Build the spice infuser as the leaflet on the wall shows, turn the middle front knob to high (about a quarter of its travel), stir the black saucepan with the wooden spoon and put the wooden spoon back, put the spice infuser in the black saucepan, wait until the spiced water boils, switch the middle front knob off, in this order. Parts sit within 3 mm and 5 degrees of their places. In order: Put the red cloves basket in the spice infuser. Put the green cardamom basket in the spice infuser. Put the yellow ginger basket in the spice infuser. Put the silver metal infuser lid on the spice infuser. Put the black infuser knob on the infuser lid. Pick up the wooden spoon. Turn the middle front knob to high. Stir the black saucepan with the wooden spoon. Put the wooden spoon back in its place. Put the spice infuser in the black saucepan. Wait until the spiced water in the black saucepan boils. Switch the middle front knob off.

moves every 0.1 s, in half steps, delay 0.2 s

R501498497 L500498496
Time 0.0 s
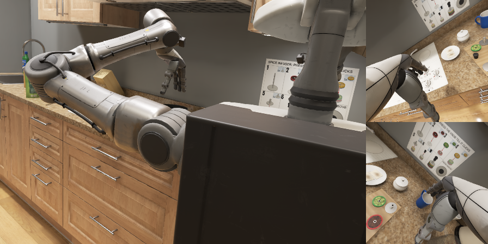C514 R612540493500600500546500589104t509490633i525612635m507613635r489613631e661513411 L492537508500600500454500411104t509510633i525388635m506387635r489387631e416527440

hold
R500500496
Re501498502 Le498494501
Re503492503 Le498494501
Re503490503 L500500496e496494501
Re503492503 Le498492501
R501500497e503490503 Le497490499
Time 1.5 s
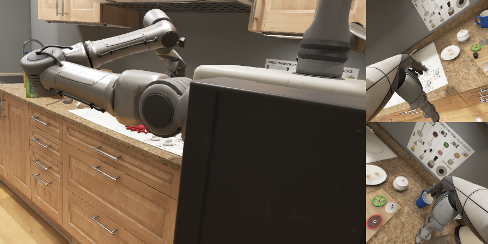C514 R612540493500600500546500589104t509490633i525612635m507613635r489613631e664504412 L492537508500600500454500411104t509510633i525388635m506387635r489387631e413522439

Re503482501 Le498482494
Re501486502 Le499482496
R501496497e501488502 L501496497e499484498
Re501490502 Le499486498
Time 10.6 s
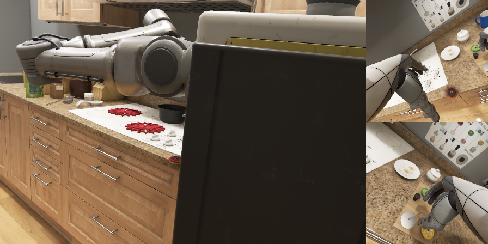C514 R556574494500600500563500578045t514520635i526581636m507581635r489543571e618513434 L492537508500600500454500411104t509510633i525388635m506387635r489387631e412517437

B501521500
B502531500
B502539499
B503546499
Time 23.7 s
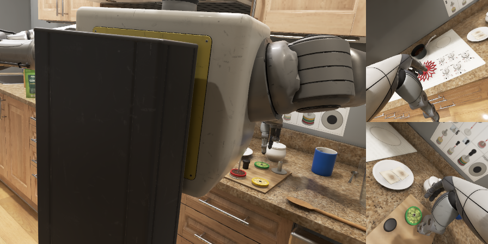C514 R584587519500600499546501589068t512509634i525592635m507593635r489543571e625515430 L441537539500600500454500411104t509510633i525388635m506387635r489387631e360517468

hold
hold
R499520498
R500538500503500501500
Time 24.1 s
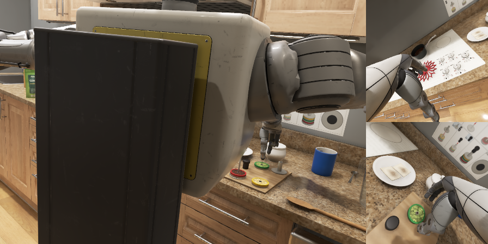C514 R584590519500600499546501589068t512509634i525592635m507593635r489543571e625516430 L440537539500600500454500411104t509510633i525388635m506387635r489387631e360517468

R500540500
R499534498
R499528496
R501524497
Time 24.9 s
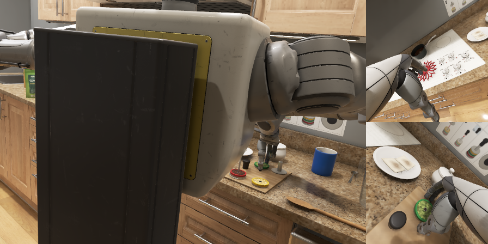C514 R584601520500600500546500589067t512509634i525592635m507593635r489543571e623522430 L440537539500600500454500411104t509510633i525388635m506387635r489387631e360517468

R501500497t501505500i500495500m500495500
Rt501508500i500491500m500491500
Rt502510500i500495500m500490500
Rt501504500i500495500m500495500
Rt501504500i500496500m500497500
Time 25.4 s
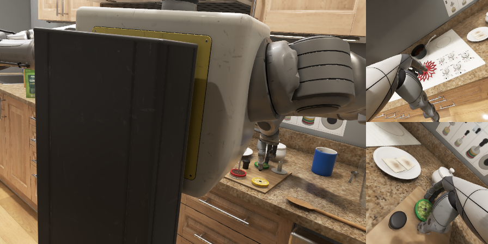C514 R584601520500600500546500589056t513514634i525585635m507587635r489543571e623523430 L440537539500600500454500411104t509510633i525388635m506387635r489387631e360517468

Rt500506500i500497500m500497500
Rt501522497i499491499m500490498r500501498
Rt503536491i499485497m499484495r500500497
Rt503533491m499486495r500500497
Rt502529493i499485497m500485496r500500497
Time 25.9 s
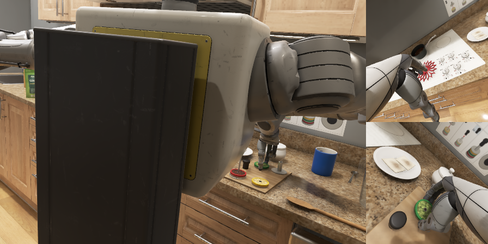C514 R584601520500600500546500589048t513518634i525582635m507582635r489544570e623522430 L440537539500600500454500411104t509510633i525388635m506387635r489387631e360517468

Rt501523495i498487498m500488498r500500497
Rt501518497i498489499m500491499r500500497
R501496497t500511498i498493499m500494499r500501497
R500472496t500508499i499494499m501495499r500501497e502494499
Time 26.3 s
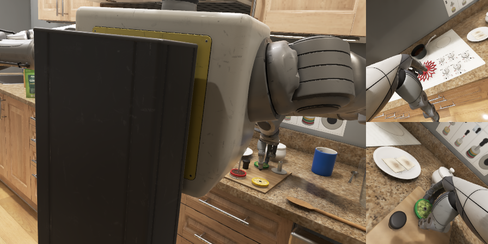C514 R584601520500600500546500589047t513519634i526582635m506581635r489544566e623522430 L440537539500600500454500411104t509510633i525388635m506387635r489387631e360517468

R500440496t500504500i499497500m501497500r500501497
R500410496t500504500m501498500r500501500
R492396490t500510499i499496500m500496499
R474402471t500511498i500495499r500501500
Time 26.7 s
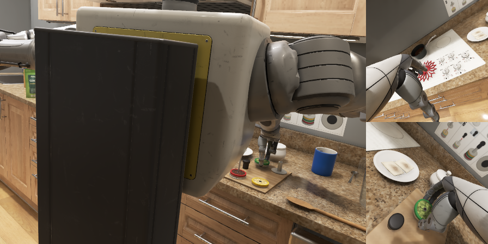C514 R584593520500600501546500589049t513517634i526582636m507582636r489545562e625517429 L441537539500600500454500411104t509510633i525388635m506387635r489387631e360517468

R452418454t500512499i500494499m500495499r500501498
R435450437t500510499
R423478427t500511498i499494499m500494498
R421496421t500511498
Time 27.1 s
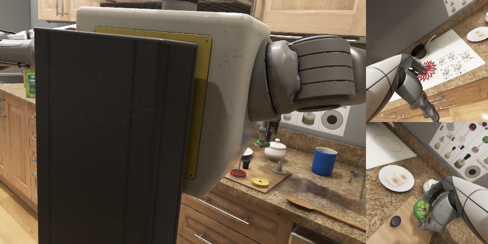C514 R577574513500600501546499589048t513517634i526582636m507582636r489546561e626507429 L440537539500600500454500411104t509510633i525388635m506387635r489387631e360517468

R424502424t500510499m500495499
R439506440t501513499
R456508457t501514498i499494499m500494499
R476506475t501514498r500500499
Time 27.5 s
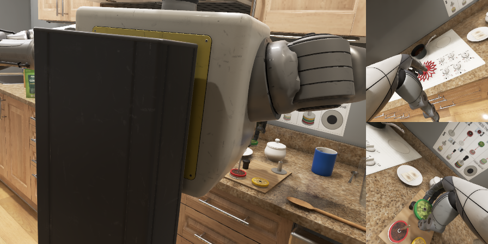C514 R560573498500600501546499589049t513517634i526582635m507581635r489546561e624507432 L440537539500600500454500411104t509510633i525388635m506387635r489387631e360517468

Rt501512498
Rt500511498
Rt500511499m500495499
Rt500511499
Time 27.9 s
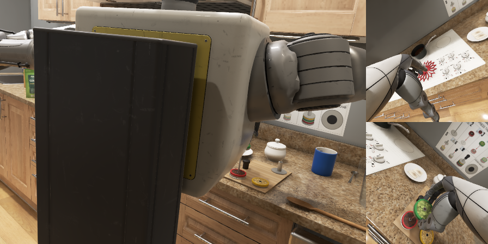C514 R556575494500600501546500589048t513517634i526582635m507581635r489546560e622508434 L441537539500600500454500411104t509510633i525388635m506387635r489387631e360517468

Rt501513499m500494499
Rt501513498
Rt501512498
Rt501512498i499495499m500495498
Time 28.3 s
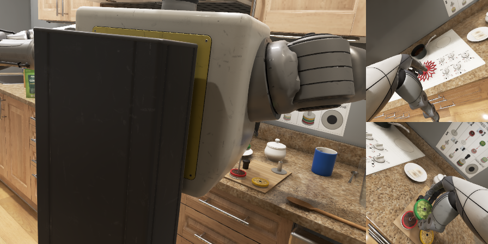C514 R556574494500600500546500589048t513517634i526582635m507581636r489546560e622508434 L440537539500600500454500411104t509510633i525388635m506387635r489387631e360517468

R499500496t500511499
Rt501511499
R501498497t501514498i499493499m500494498
R501502497t501516498m500493499
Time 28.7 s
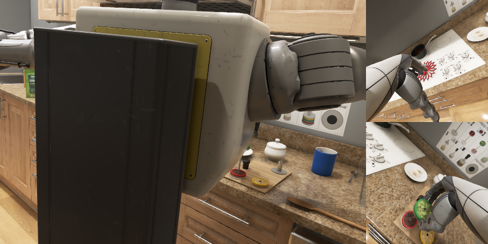C514 R556575494500600500546500589048t513517634i525582635m507581635r489546560e622508434 L440537539500600500454500411104t509510633i525388635m506387635r489387631e360517468

R502510493t501516498
R501518491t501516498
R500524494t501514498
R500538496t501513498
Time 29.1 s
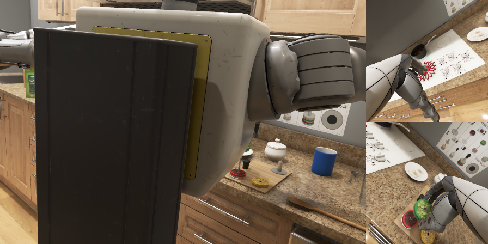C514 R556577493500600500546500589048t513518634i525582635m507581636r489546560e622509434 L440537539500600500454500411104t509510633i525388635m506387635r489387631e360517468

R501556497t501512498m499494498e494544500
R501562497t500512498i500494499
R500560496t500512499i500494500
R500548496t501514499
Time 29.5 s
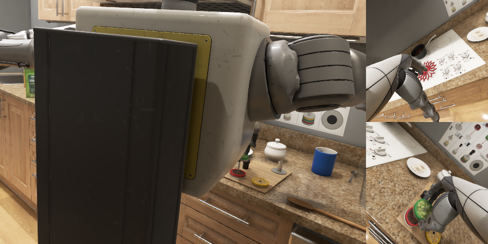C514 R556588493500600500546500589048t513517634i525582635m506581635r489546560e621517434 L440537539500600500454500411104t509510633i525388635m506387635r489387631e360517468

R501534497t501515498i499493499m500494498
R501520497t500507499i499496499m500497499
R501508497t500499500i500500499m500499500
Ri500501500m500501500
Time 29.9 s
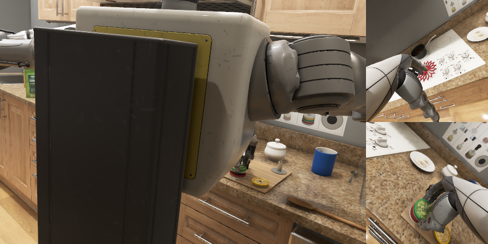C514 R556596493500600500546500589048t513517634i526582635m506581635r489546560e620522434 L440537539500600500454500411104t509510633i525388635m506387635r489387631e360517468

hold
Rt500500499i500501500m500501500
Rt500499500i500501500m500501500
Rt499495500i500505500m500505500r500500501
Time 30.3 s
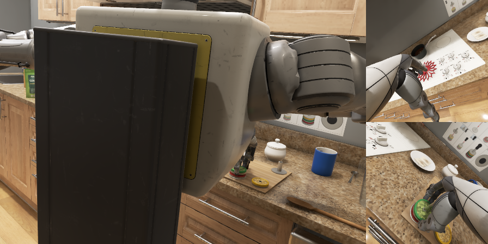C514 R556597493500600500546500589052t513515634i526584635m506583635r489546560e620522433 L440537539500600500454500411104t509510633i525388635m506387635r489387631e360517468

Rt499495500i500506500m500507500r500498505
Rt500497500m500506500r500499506
Rr500499506
Rt500501500r500499506
